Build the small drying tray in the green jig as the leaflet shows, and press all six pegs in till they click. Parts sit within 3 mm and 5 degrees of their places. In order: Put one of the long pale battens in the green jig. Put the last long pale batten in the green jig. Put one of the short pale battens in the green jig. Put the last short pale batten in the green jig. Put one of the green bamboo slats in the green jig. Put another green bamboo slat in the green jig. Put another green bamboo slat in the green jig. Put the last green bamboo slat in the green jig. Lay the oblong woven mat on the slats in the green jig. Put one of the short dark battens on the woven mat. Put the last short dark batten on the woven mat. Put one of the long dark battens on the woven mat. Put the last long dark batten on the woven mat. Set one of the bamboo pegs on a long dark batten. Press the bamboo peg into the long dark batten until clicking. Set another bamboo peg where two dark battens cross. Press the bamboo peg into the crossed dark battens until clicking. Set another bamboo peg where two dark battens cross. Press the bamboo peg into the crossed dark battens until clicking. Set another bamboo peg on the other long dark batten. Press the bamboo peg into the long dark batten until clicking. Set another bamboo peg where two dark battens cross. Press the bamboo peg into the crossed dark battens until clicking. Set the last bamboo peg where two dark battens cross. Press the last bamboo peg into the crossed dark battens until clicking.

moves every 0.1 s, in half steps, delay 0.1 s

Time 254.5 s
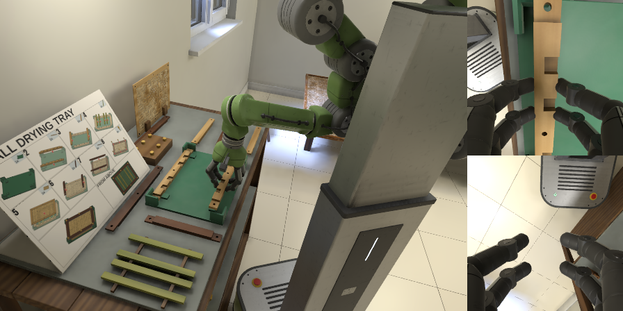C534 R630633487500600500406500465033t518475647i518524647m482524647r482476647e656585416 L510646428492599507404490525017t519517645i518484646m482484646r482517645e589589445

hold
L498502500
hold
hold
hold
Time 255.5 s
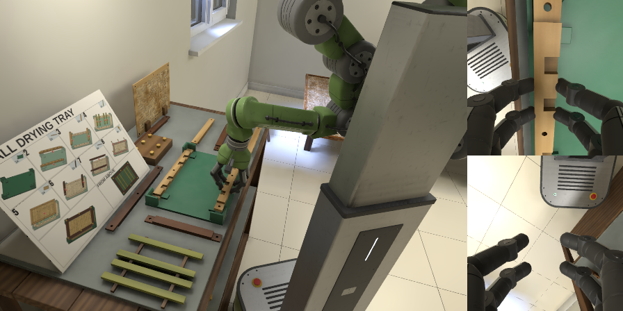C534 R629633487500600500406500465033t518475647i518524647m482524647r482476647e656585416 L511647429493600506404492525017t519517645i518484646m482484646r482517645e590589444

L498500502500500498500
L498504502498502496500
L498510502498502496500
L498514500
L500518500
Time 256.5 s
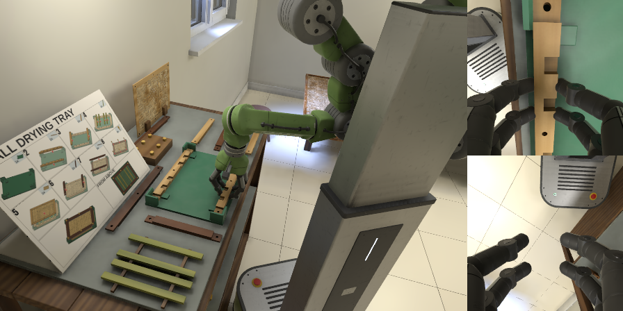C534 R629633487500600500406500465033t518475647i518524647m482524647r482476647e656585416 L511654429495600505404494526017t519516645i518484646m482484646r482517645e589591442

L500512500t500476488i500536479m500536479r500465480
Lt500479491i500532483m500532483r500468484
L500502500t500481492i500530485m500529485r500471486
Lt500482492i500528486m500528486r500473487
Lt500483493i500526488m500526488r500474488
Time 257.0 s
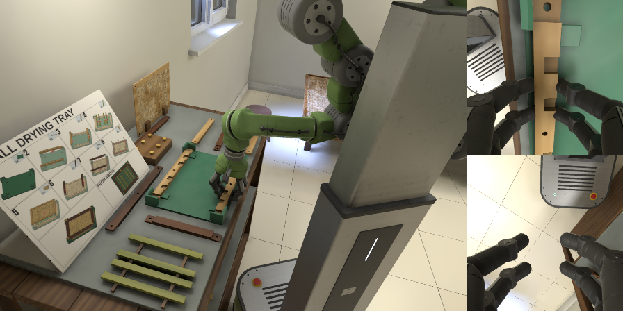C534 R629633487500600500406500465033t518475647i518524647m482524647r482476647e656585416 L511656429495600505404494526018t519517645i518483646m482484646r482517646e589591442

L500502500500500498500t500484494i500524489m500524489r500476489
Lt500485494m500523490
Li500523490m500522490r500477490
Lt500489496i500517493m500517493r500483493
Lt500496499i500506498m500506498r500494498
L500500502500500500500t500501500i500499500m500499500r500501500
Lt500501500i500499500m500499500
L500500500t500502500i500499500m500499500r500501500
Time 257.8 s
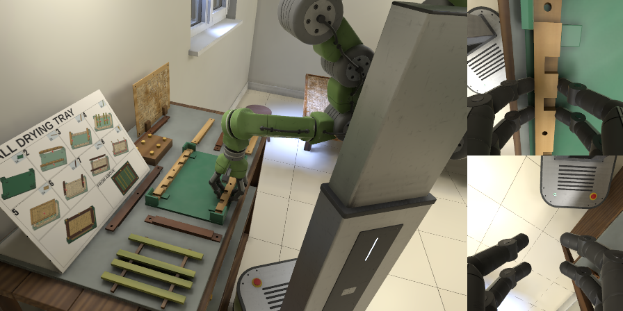C534 R629633487500600500406500465033t518475647i518524647m482524647r482476647e656585416 L511655429496600505404494526022t519519646i518481646m482481646r482519646e589591442

L500498500t500502500i500498500m500498500r500502500
L500492500t500505500i500494500m500494500r500505500
L500482500t500505500i500494500m500494500r500505500
L498470500
L492456499
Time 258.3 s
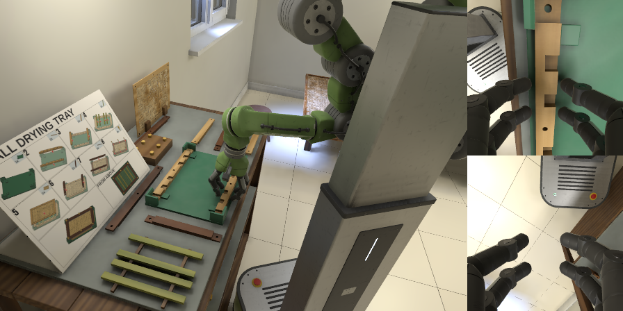C534 R629633487500600500406500465033t518475647i518524647m482524647r482476647e656585416 L511652429496600505404494526033t519525646i518476646m482476646r482525646e589591442

L480448498500502500500i500501500m500501500r500500501
L444450498498506500500t500496500i500506499m500506499r500494499
L406460499498510500500t500499500i500501500m500501500r500499500
L383474500498516498500i500499500m500499500
L381484502498524498500
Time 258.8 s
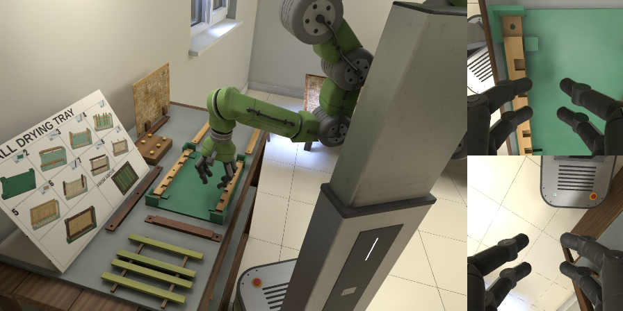C534 R630633487500600500406500465033t518475647i518524647m482524647r482476647e656585416 L494641428496600504406495532030t519524646i518477646m482477646r482523646e571596436

L389490507498530500500
L395494510498536502500
L396498516498544502500
L395498522498552502500
L398500532496562502500
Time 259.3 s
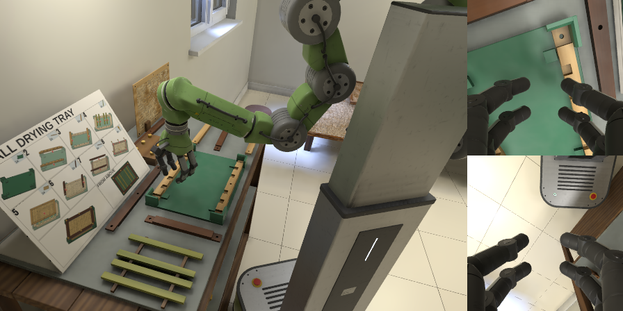C534 R629633487500600500406500465033t518475647i518524647m482524647r482476647e656585416 L466640431498600503423497563033t519524646i518476646m482476646r482524646e541597432

L407504543496570502500
L430506557498574502500
L455508572498576502500
L491508588498576502500
L524506601498574502500
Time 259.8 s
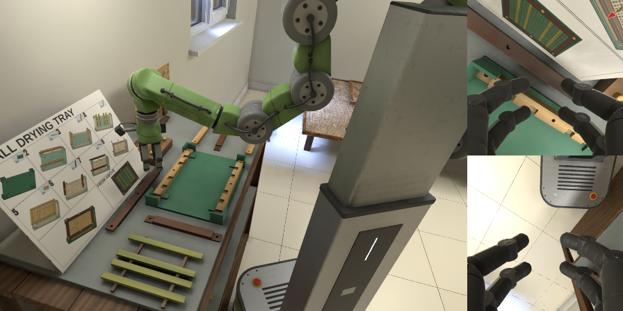C534 R629633487500600500406500465033t518475647i518524647m482524647r482476647e656585416 L450642447500600500477500597033t519524646i518476646m482476646r482524646e525594436

L554504606498568500500
L572504608498564500500
L586504607500560498500
L594504604502556498500
L600502601502552498500
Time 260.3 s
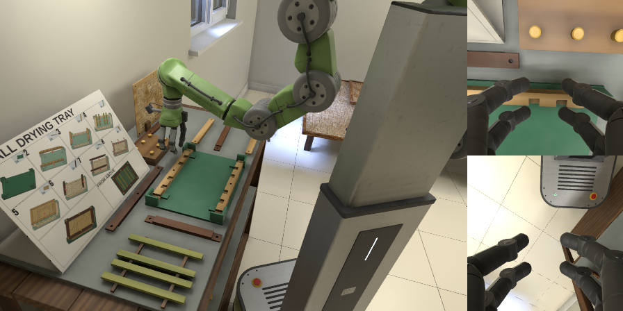C534 R629633487500600500406500465033t518475647i518524647m482524647r482476647e656585416 L468643475500600498534502594033t519524646i518476646m482476646r482524646e534594439

L603502597500550498500
L607502593500550498500
L610502589502548496500
L612500588502548496500
L614500584502550496500
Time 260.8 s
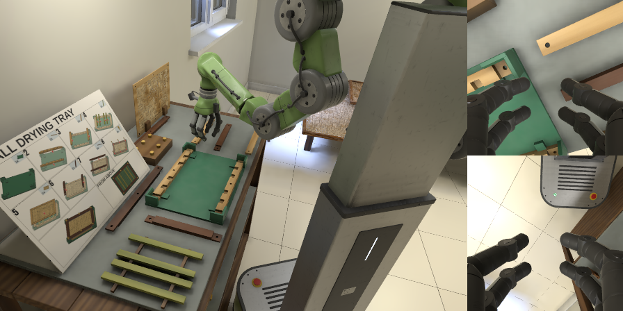C534 R629633487500600500406500465033t518475647i518524647m482524647r482476647e656585416 L495643499500600497571502570033t519524646i518476646m482476646r482524646e539594440

L615500578502554498500
L613498572502558498500
L610496561502562496500
L606496549502568496500
L594500529502574496500
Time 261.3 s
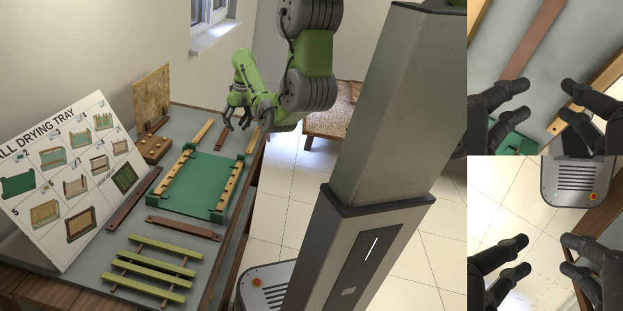C534 R629633487500600500406500465033t518475647i518524647m482524647r482476647e656585416 L523642517499600498597501523033t519524646i518476646m482476646r482524646e542593445

L577506514502574496500
L559522496504564498500
L542536484504548498500
L522542484502526498500
L507538491
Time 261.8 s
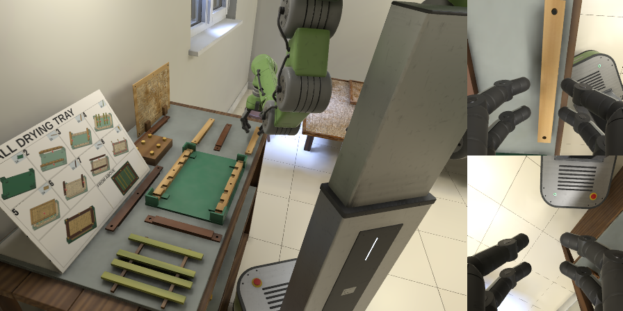C534 R629633487500600500406500465033t518475647i518524647m482524647r482476647e656585416 L537649517500600500597500474033t519524646i518476646m482476646r482524646e544595441

L500522498
L500508500
L500500500500500500500
hold
hold
L500504498
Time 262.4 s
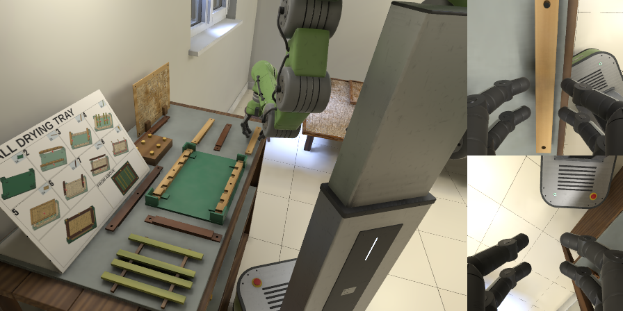C534 R629633487500600500406500465033t518475647i518524647m482524647r482476647e656585416 L537652517500600500597500474033t519524646i518476646m482476646r482524646e544596441

L498510498
L498520498
L500528498t500498500i500502500m500502500r500498500
L500526500t500493500i500508500m500508500r500496500
L500516500i500509500m500504500
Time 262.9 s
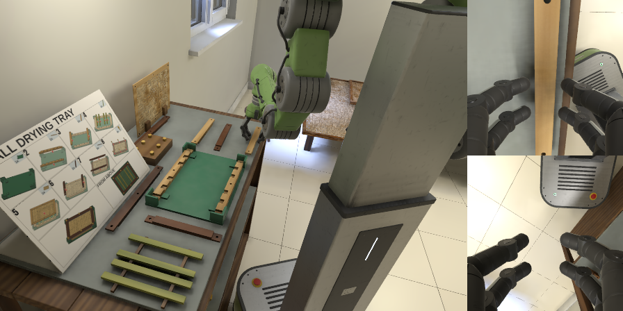C534 R629633487500600500406500465033t518475647i518524647m482524647r482476647e656585416 L537656517500600500597500474031t519523646i518476646m482477646r482523646e544597440

Lt500496500i500504500m500504500r500496500
L500502498t500501500i500499500m500504500r500496500
Li500499500r500496500
Lt499500500i500501500m500499500r500501500
Lt500487495i500519493m500518493r500483493
L500498498t500474488i500536481m500534481r500466481
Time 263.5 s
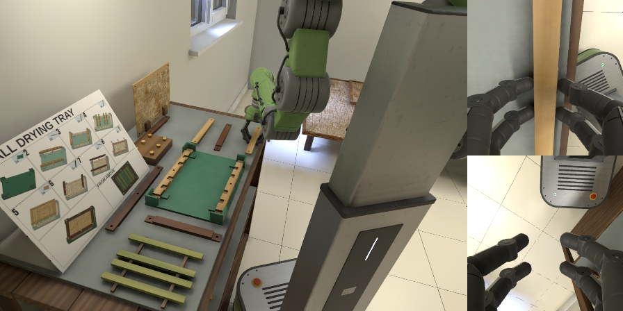C534 R629633487500600500406500465033t518475647i518524647m482524647r482476647e656585416 L537658517500600500597500474020t518518646i518482646m482482646r482518646e544597440

L500488500t500467481i500545470m500545470r500455470
L498478500t500468482m500543471r500457472
L488476499500494500500i500543471
L476478498498486500500
L458478494498466498500t500470483
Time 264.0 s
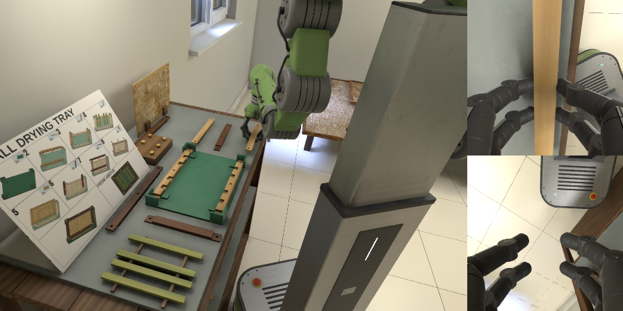C534 R629633487500600500406500465033t518475647i518524647m482524647r482476647e656585416 L535653517500600500598500478017t518516645i518483646m482484645r482517645e544596441

L445478490498448498500
L439478488498432500500
L437478486496424500500
L440478482496420500500
L442480480496422500500
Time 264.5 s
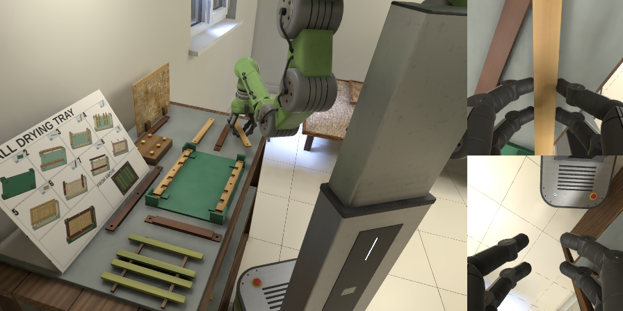C534 R629633487500600500406500465033t518475647i518524647m482524647r482476647e656585416 L520648513502600498593498537017t518516645i518483646m482484645r482517645e542595442

L440480476496422502500
L439480472494422501500
L439480468494422501500
L437482464496422502500
L436482459496422504500
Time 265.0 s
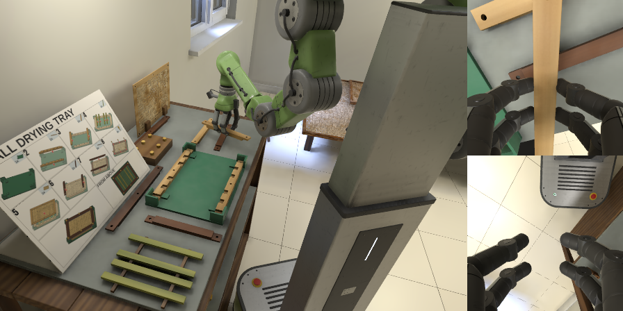C534 R629633487500600500406500465033t518475647i518524647m482524647r482476647e656585416 L504643505504600497546501589017t518516645i518483646m482484645r482517645e539595442

L436484453494424503500
L439484450494424501500
L439484446496422502500
L442486442496422504500
L444488438494424503500
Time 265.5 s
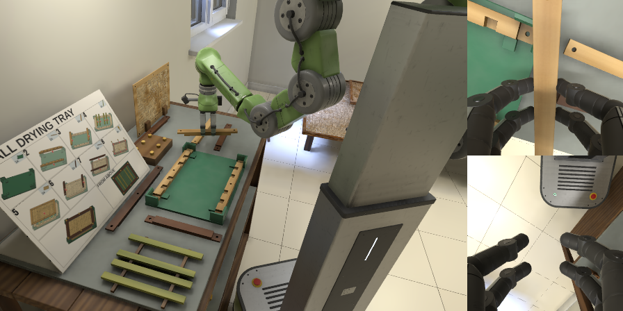C534 R629633487500600500406500465033t518475647i518524647m482524647r482476647e656585416 L488639492505600497478505597017t518516645i518483646m482484645r482517645e537594441

L448492435494424503500e495492489
L450492433493424505500e499488488
L457494429495424506500e501492488
L459494428495424506500e501498488
L465496426496424504500e503500488
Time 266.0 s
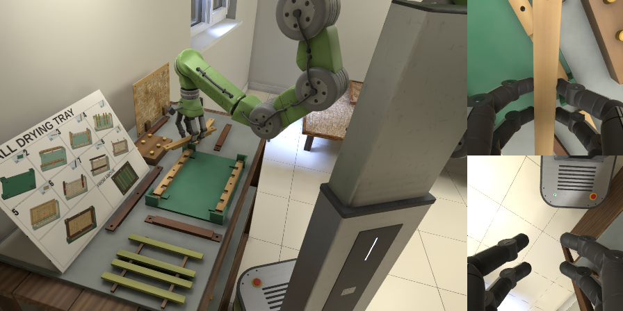C534 R629633487500600500406500465033t518475647i518524647m482524647r482476647e656584416 L475637474505600496421506560017t518516645i518483646m482484645r482517645e536593438

L469498425495424506500e503502488
L476502423495424506500e509506487
L482504422498424504500
L490504423498424504500
L496506423497424506500
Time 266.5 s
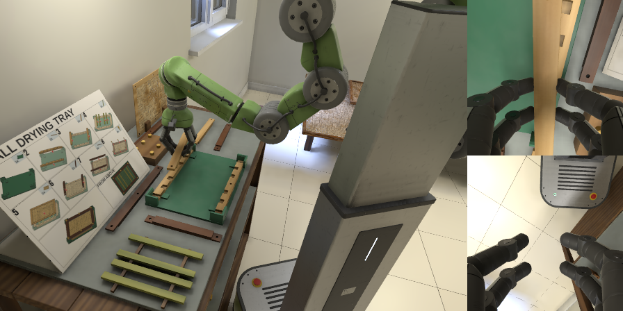C534 R629633487500600500406500465033t518475647i518524647m482524647r482476647e656584416 L469638454504600497400504495017t518516645i518483646m482484645r482517645e538595434

L504508424497424506500
L508510424498426504500
L514512425498426502500
L518512425500424504500
L522514424500424504500
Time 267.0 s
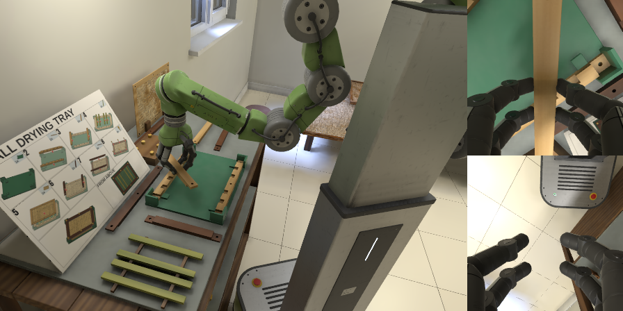C534 R629633487500600500406500465033t518475647i518524647m482524647r482476647e656584416 L472641434502600499426500433017t518516645i518483646m482484645r482517645e545599433

L526518422500424502500
L532520421500430502500
L534522423500442502500
L528520444500464502500
L517514468500484500500
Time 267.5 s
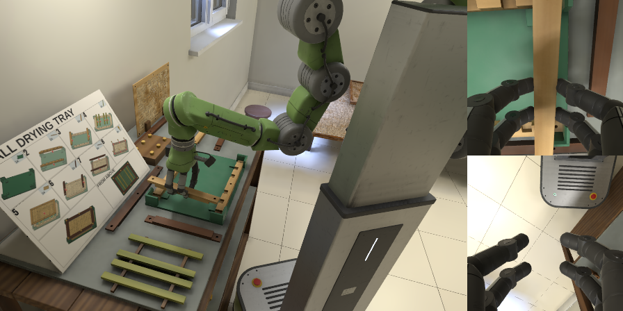C534 R629633487500600500406500465033t518475647i518524647m482524647r482476647e656584416 L480646415499600501472501404017t518516645i518483646m482484645r482517645e552602435

L507506487498494500500
L502502496
hold
Li500544470m500542472r500458474
hold
L500500500500502498500
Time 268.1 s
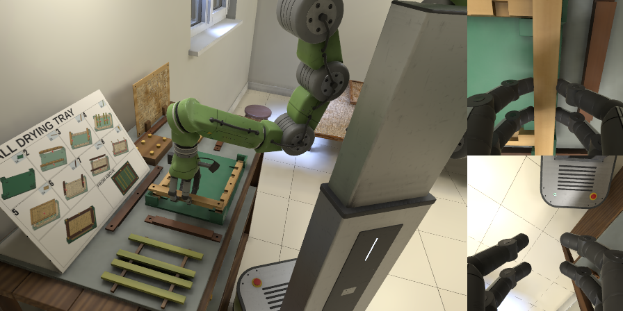C534 R629633487500600500406500465033t518475647i518524647m482524647r482476647e656584416 L481647413500600500475500403017t518516645i518483646m482484645r482517645e552602435

L500502500
L500508500500502498500
L502516500
L502520502
L502520500
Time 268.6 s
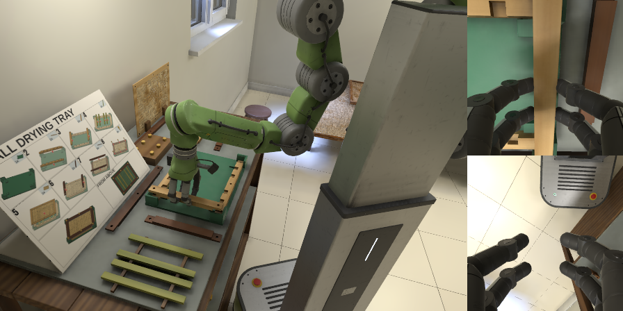C534 R629633487500600500406500465033t518475647i518524647m482524647r482476647e656584416 L481649413501600500473500404017t518516645i518483646m482484645r482517645e552602435

L500520500
L500522500
L500520500
L500518500t500472485i500541474m500540476r500461477
L500512500t500475488i500537478m500535480r500466482
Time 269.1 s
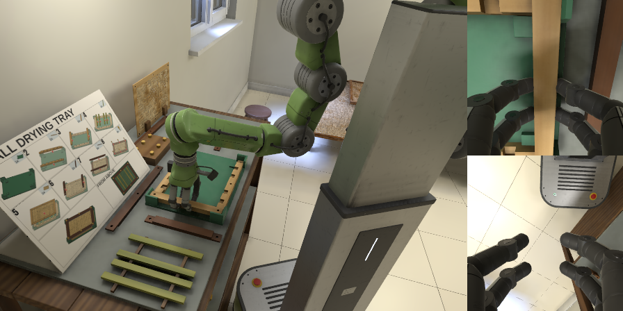C534 R629633487500600500406500465033t518475647i518524647m482524647r482476647e656584416 L481655413501600500474500404017t518516645i518483646m482483645r482517645e553603435

Lt500478489i500534481m500532483r500469484
Lt500480491i500531483m500529485r500472486
L500500500t500481492i500529485m500528487r500473488
Lt500482493i500528486m500526488r500475489
hold
Lt500487495i500521491m500519492r500481493
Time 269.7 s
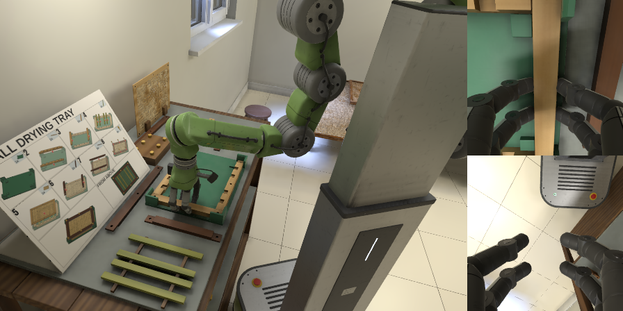C534 R629633487500600500406500465033t518475647i518524647m482524647r482476647e656584416 L481656413501600500474500404019t518517646i518483646m482483646r482518646e553603435

Lt500495498i500507498m500507498r500493498
L500498500t500500499i500499500m500499500r500501500
Lt500501500i500499500m500499500
L500498500t500502500i500499500m500499500r500501500
L500496500t500502500i500499500m500499500r500502500
L500492500t500505500i500495500m500495500r500505500
L502486500i500494500m500494500r500505500
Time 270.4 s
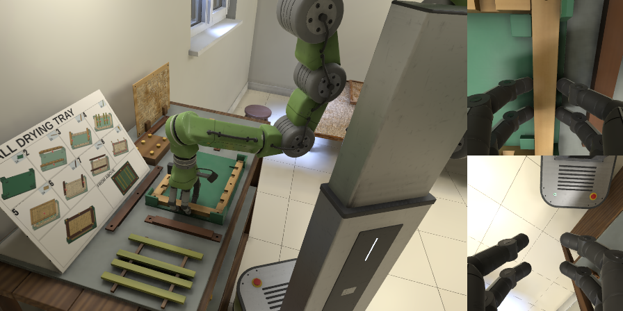C534 R629633487500600500406500465033t518475647i518524647m482524647r482476647e656584416 L481655413501600500473500404026t518521646i518479647m482480646r482521646e553603435

L502478500t500504500i500495500r500504500
L500468500
L500464504r500502500
L500472524500502498500t500501501
L497484552500506496500i500501500r500501500
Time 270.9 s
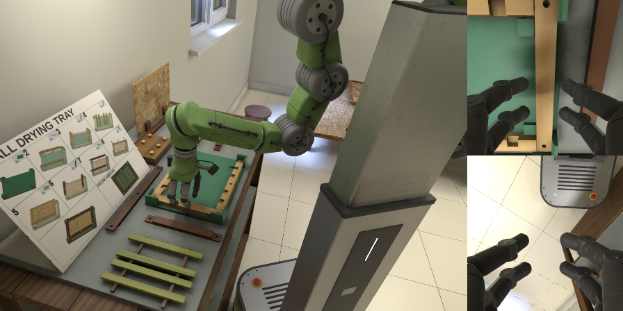C534 R629633487500600500406500465033t518475647i518524647m482524647r482476647e656584416 L481648415501600500473500404035t518525646i518474647m482475646r482525646e552602435

L494490584501520494500t500497500i500506499m500506499r500494499
L491492610501534494500t500499500i500501500m500501500r500499500
L492492624503546494500
L491490630505552494500
L491490632505556494500
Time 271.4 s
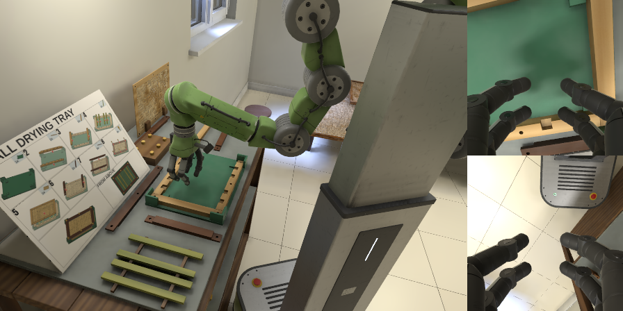C534 R629633487500600500406500465033t518475647i518524647m482524647r482476647e656584416 L478646442506600499445502417032t518524647i518476646m482476646r482524646e548601432

L489490634507556495500
L488490636507556495500e443488524
Re500506500 L492492640506558497500e442486534
L496494640508558501500e447488543
L500498639508558501500
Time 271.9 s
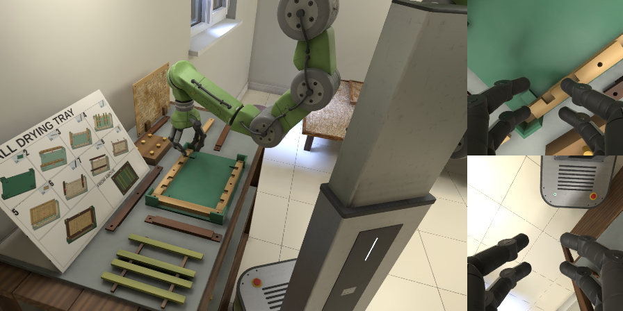C534 R629633487500600501406500465033t518475647i518524647m482524647r482476647e656585416 L476644477509600498411507454032t518524647i518476647m482476646r482524646e534598439

L506502637508558503500
L515508634508558505500
L525516631507558507500
L532520626507558509500
L539524612507554509500
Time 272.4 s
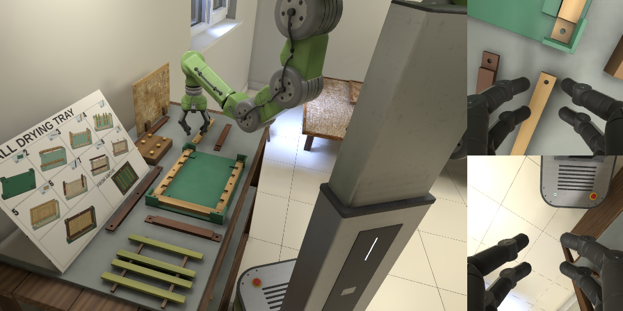C534 R629633487500600500406500465033t518475647i518524647m482524647r482476647e656585416 L480647512504600498400504505033t518524647i518476647m482476646r482524646e526596454

L538524598505546507500
L529520569504530504500
L518512540504514504500
L509506515
hold
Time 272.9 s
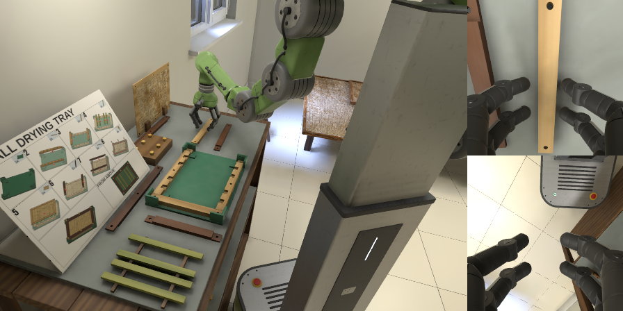C534 R629633487500600500406500465033t518475647i518524647m482524647r482476647e656585416 L486651528500600499404500527033t518524647i518476647m482476646r482524646e526595462

hold
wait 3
L500498498
hold
hold
L500498498
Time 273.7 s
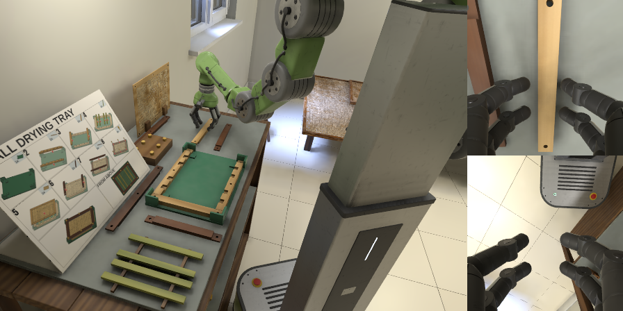C534 R629633487500600500406500465033t518475647i518524647m482524647r482476647e656585416 L486651527500600500404500527033t518524647i518476647m482476646r482524646e526596462

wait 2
L498504498
L498510500
L498520500
L500528500t500497500i500503500m500502500r500498500
L500526498t500495500i500505500m500504500r500493500
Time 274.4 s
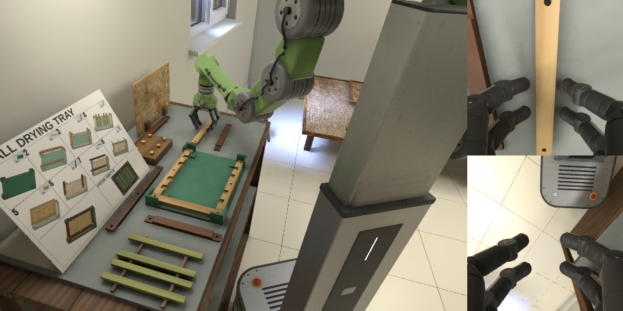C534 R629633487500600500406500465033t518475647i518524647m482524647r482476647e656585416 L485654528500600500404500527032t518524647i518476647m482476646r482524646e526596462

L500514498t500495500r500491500
L500504498t500495500i500505500m500504500r500496500
Lt500495500i500505500m500504500r500496500
L502500498i500501500m500504500r500501500
Lt500495498i500508497m500507498r500492498
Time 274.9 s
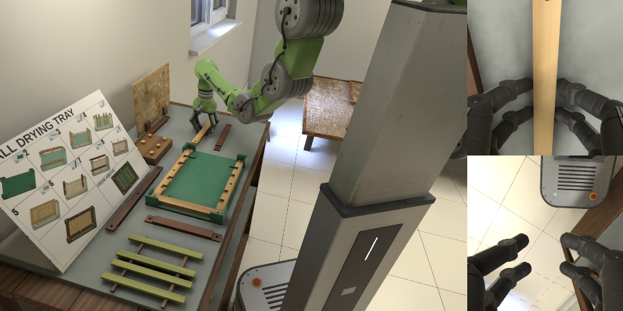C534 R629633487500600500406500465033t518475647i518524647m482524647r482476647e656585416 L485657528500600500404500527021t518518647i518480647m482481647r482519647e526596462

Lt500482492i500526488m500524489r500475489
L500498498t500473485i500538478m500537479r500462478
L500488498
L502476500t500475487i500536480m500535481r500465480
L510472505500502500500t500475487i500537479m500536480r500465480
L523470510500508500500t500474486i500538478m500537479r500464479
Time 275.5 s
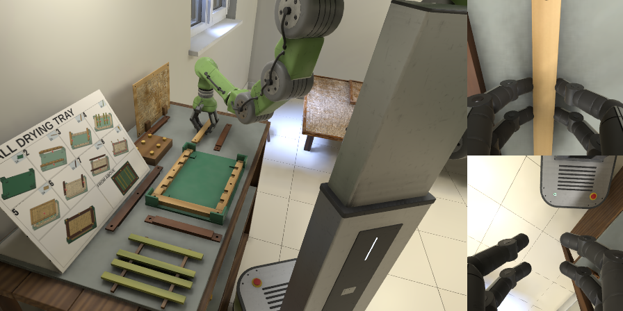C534 R629633487500600500406500465033t518475647i518524647m482524647r482476647e656585416 L485655528500600500404500527017t518515646i518482646m482482646r482516645e526596462

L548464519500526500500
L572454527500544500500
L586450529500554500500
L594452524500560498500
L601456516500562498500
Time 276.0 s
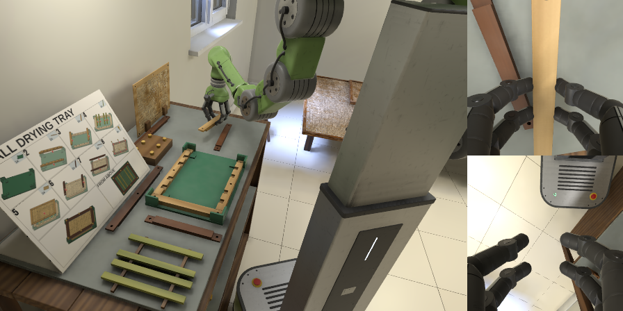C534 R629633487500600500406500465033t518475647i518524647m482524647r482476647e656585416 L501644534499600500418499557017t518515646i518482646m482482646r482516645e532594464

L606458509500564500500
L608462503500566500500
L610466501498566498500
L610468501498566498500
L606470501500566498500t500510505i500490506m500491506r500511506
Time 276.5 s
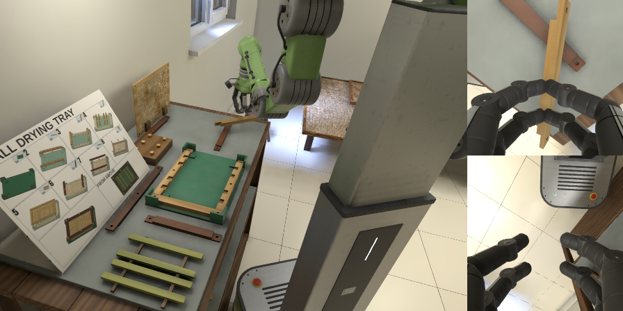C534 R629633487500600500406500465033t518475647i518524647m482524647r482476647e656585416 L529635536500600500463500593000t518505641i518496641m482494641r482504641e541591463

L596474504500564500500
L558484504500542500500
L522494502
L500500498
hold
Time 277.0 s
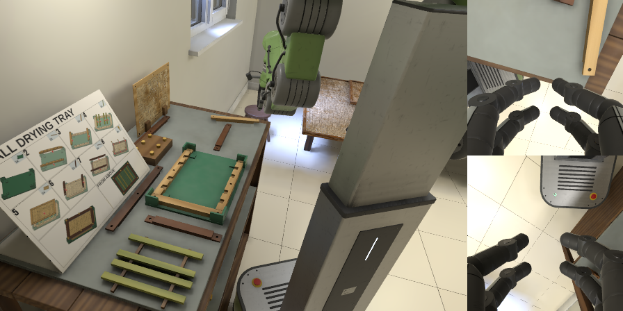C534 R629633487500600500406500465033t518475647i518524647m482524647r482476647e656585416 L545630538499600500499500600013t518515646i518486646m482486647r482514647e545589463

Li500499500
hold
L498498500t500503500i500496500m500496500r500504500
L491492507t500509500i500491500m500490500r500509500
L480492520i500491500r500509500
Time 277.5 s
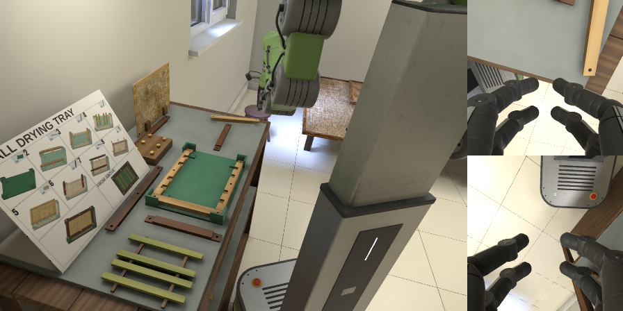C534 R629633487500600500406500465033t518475647i518524647m482524647r482476647e656585416 L544630538500600500499500600017t518517646i518484646m482484647r482516647e544588464

L460506542
L442524555
L438538556
L441548548500500500500
L443552543
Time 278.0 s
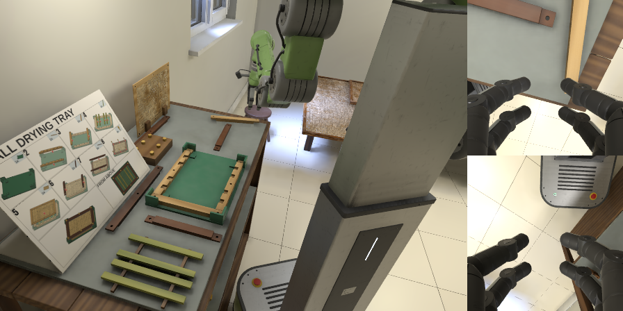C534 R629633487500600500406500465033t518475647i518524647m482524647r482476647e656585416 L532635549500600500499500600032t518524646i518476647m482476647r482524647e540587475

L446552539
L450552535
L455550530
L470542519
L485530511
